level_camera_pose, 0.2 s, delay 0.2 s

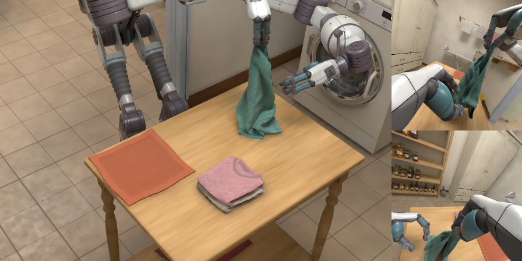R 238 933 1496, 17 99 0, 6 -1 -100, 0, tips 20 52 153, 30 63 155, 4 59 153. L 348 1117 1521, -79 54 28, 41 14 90, 34, tips 21 -31 153, 30 -85 154, 6 -85 154. Base. Camera 2073, 2 66 75, 100 -3 0
R560733624517599500506499400000t500500500i500500500m500500500 L587779630421554528541514590034t500500500i500500500m500500500 B500500500

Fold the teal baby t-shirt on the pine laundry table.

Rt506538481i498473486m503490494 L585778630416539537542503591034
